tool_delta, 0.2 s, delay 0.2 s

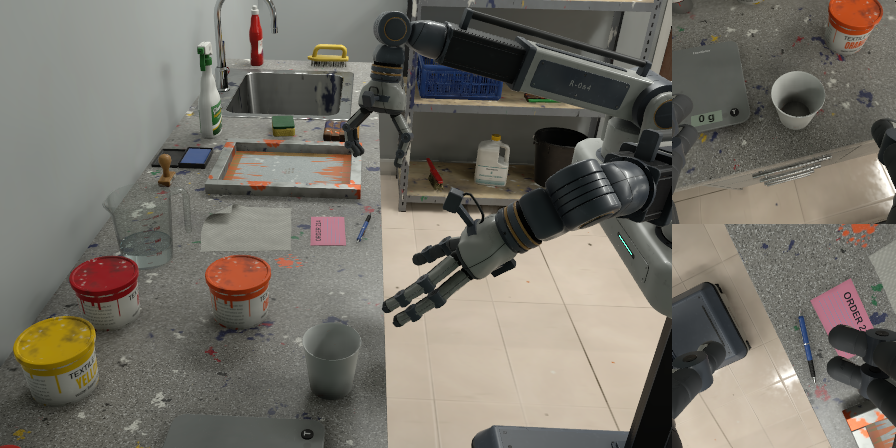R 87 517 1209, -10 97 -20, -91 0 42, 69, tips 0 -50 146, 12 36 138, -12 36 138. L 108 489 720, -73 65 22, 32 4 95, 123, tips 0 71 146, 12 -69 147, -12 -69 147. Camera 724, 1 49 87, 100 -2 0

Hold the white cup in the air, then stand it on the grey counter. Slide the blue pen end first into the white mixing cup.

R474525566501485490470t500517485i500486492m500486492 L513510570499508497502t500501500i500499500m500499500
